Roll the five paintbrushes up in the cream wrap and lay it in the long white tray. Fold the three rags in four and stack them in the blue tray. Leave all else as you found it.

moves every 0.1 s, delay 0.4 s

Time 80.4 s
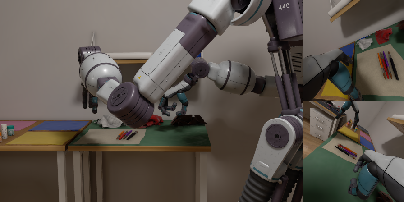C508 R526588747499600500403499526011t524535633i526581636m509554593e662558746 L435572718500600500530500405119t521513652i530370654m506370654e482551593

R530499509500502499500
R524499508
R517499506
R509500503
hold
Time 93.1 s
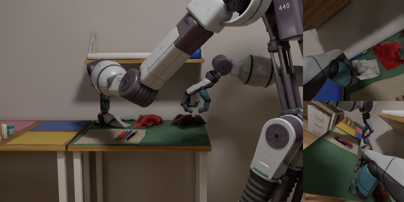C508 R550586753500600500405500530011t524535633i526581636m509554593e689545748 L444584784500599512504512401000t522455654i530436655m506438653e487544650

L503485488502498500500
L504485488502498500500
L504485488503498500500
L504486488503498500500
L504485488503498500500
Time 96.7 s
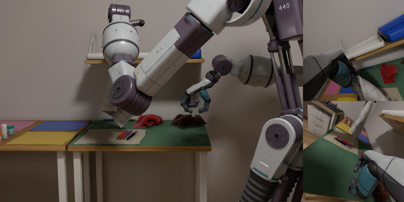C508 R550586753500600500405500530011t524535633i526581636m509554593e689545748 L462521751493597525528526408000t522455654i530436655m506438653e481548627

L530500486498496499500
L531500486498496499500
L532500486498496500500
L531500487498496500500
L531499489498496499500
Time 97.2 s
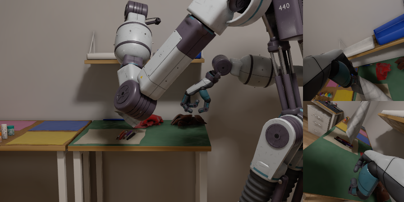C508 R550586753500600500405500530011t524535633i526581636m509554593e689545748 L477520743492597522536524410000t522455654i530436655m506438653e485552625

L530500490498496499500
L529501490498496499500
L529501490498496499500
L529502491498496499500
L529503491498496499500
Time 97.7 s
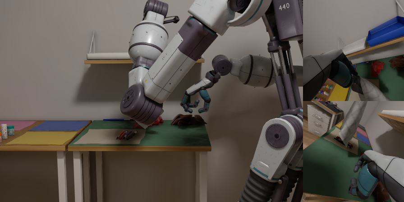C508 R550586753500600500405500530011t524535633i526581636m509554593e689545748 L494520735491598519543521412000t522455654i530436655m506438653e490556626

L529503491498496498500
L530503492498496498500
L530504493498497499500e487490506
L527503494498497499500e446461498
L521503494498497499500e428440497
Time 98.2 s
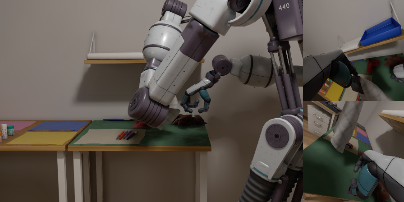C508 R550586753500600500405500530011t524535633i526581636m509554593e689545748 L510521729491598516550518416000t521455654i530436655m506438653e496559630

L516503494498497498500e436438501
L515504496e454447505
L513503498499499498500e469460507
Le485478505
hold
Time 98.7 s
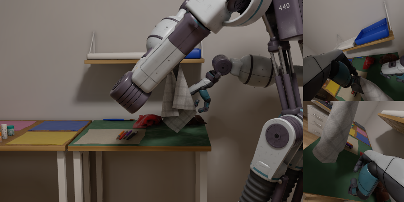C508 R550586753500600500405500530011t524535633i526581636m509554593e689544748 L524523725490599513556516419000t521455654i530436655m506438653e481546633

hold
hold
L500500500
hold
hold
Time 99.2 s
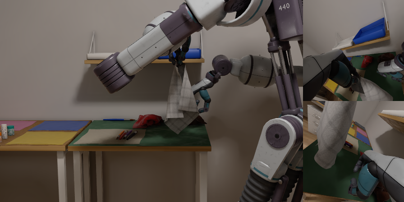C508 R551586753500600500405500530011t524535633i526581636m509554593e689545748 L528524724492599512558515420000t521455654i530436655m506438653e467529635

hold
hold
hold
hold
hold
